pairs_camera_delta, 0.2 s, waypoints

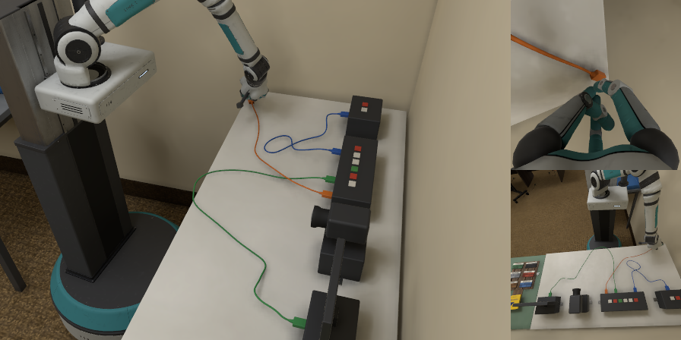R -10 -283 1798, -5 23 97, -7 -97 22, 39, tips 0 28 100, 7 -2 146, 20 28 147, -12 16 147, -7 -2 147. Base. Camera 1012, 0 -75 -66

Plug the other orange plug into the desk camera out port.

position x=-2 y=-5 z=-2 rotation rx=+0.0 ry=-0.1 rz=+0.0 grip=+1 thumb thumb_x=+0 thumb_y=+0 thumb_z=+0 index index_x=-1 index_y=+0 index_z=+0 middle middle_x=+0 middle_y=+0 middle_z=+0 ring ring_x=+0 ring_y=+0 ring_z=+0 little little_x=+2 little_y=+0 little_z=-1 | base forward=+0 left=+0 turn_left=+0.0
